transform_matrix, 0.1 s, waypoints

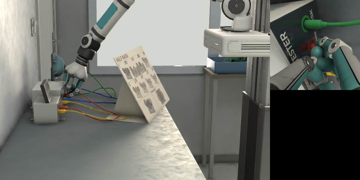R 774 -133 59, 44 7 -89, -42 90 -14, 23, tips 0 32 89, 14 -4 149, 7 13 148, 9 -8 127, 19 4 105. Base. Camera 617 1827 515, -8 -97 -22, -100 8 1
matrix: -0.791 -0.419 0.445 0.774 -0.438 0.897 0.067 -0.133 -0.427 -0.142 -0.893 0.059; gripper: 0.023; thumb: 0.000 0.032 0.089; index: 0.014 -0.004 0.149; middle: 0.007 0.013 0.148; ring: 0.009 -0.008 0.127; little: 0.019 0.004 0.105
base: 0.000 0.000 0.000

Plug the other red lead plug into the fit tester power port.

matrix: -0.796 -0.420 0.436 0.769 -0.437 0.897 0.066 -0.133 -0.419 -0.138 -0.897 0.055; gripper: 0.008; thumb: 0.000 0.028 0.100; index: 0.005 -0.002 0.144; middle: 0.001 0.001 0.141; ring: 0.012 -0.017 0.117; little: 0.022 0.007 0.097
